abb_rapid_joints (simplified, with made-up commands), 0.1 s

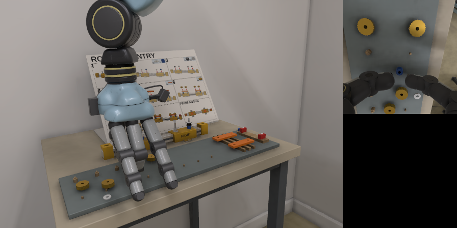R joints 28 57 21 86 -27 42 -125, 796 -185 41, 0 0 -100, -63 77 0, 15, tips 0 -21 158, 30 125 157, 0 18 160, -30 125 157. Torso joints 620. Camera 618 261 272, 18 -95 -26, -98 -17 -5
MoveAbsJ [28.0,57.4,21.2,85.8,-27.0,41.7,-124.7], v10, fine, tool0;
g_MoveTo 15.3;
Set_thumb [0.0,-20.5,158.3];
Set_index [30.3,124.8,156.7];
Set_middle [0.0,18.1,160.4];
Set_ring [-30.3,124.8,156.9];
Set_torso [620.3];

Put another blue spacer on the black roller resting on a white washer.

MoveAbsJ [27.9,57.9,21.1,85.6,-27.2,41.5,-124.7], v20, fine, tool0;
g_MoveTo 15.6;
Set_thumb [0.0,-20.9,158.4];
Set_index [30.3,124.5,156.9];
Set_middle [0.0,18.2,160.4];
Set_ring [-30.3,124.7,157.1];
